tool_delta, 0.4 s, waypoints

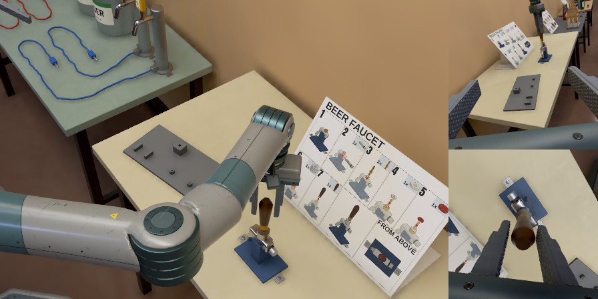R 96 999 750, 1 100 0, -99 1 14, 39. L -577 880 1246, 87 16 -46, -48 9 -87, 128. Base. Camera 1209, 0 73 68, 100 0 0

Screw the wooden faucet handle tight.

R500499503499500397502 L500500500
